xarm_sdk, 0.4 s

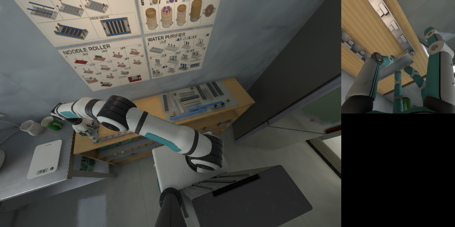R 448 591 898, 0 0 -100, 0 100 0, 29, tips 0 -23 147, 89 -29 145, 14 18 147, -13 18 146, -89 -29 145. Base. Camera 6 171 1631, 49 -15 -86, -30 -96 0
arm.set_servo_cartesian([447.6, 590.9, 898.5, 180.0, 0.2, 179.8])
arm.set_gripper_position(156)
arm.move_thumb(0.0, -23.0, 146.9)
arm.move_index(89.0, -28.8, 144.9)
arm.move_middle(13.7, 17.9, 146.9)
arm.move_ring(-13.2, 17.6, 146.5)
arm.move_little(-89.5, -28.6, 145.0)
base.move(0.0, 0.0, 0.0)

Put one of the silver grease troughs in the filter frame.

arm.set_servo_cartesian([445.4, 586.0, 856.5, 185.3, -2.0, 179.1])
arm.set_gripper_position(74)
arm.move_thumb(-1.0, -9.1, 139.9)
arm.move_index(89.4, -28.8, 144.9)
arm.move_middle(15.4, 9.7, 144.5)
arm.move_ring(-14.0, 6.6, 142.5)
arm.move_little(-89.9, -28.8, 145.0)
